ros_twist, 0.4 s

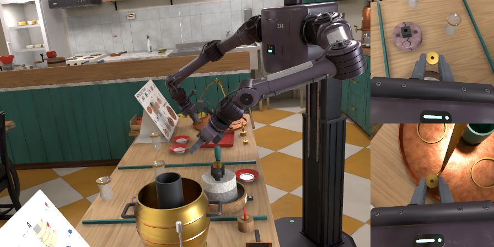R 270 -615 37, -48 -14 -87, -28 96 0, 23. L 592 153 192, 49 -51 -71, -72 -70 0, 22. Base. Camera 1009 1233 651, -33 -90 -30, -92 37 -10

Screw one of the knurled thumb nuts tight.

right_twist: {linear: {x: 0.000, y: 0.001, z: 0.000}, angular: {x: 0.00, y: 0.00, z: 0.00}}
right_gripper: {position: 0.038}
left_twist: {linear: {x: 0.000, y: 0.000, z: 0.000}, angular: {x: 0.00, y: 0.00, z: 0.00}}
left_gripper: {position: 0.013}
cmd_vel: {linear: {x: 0.000, y: 0.000}, angular: {z: 0.000}}
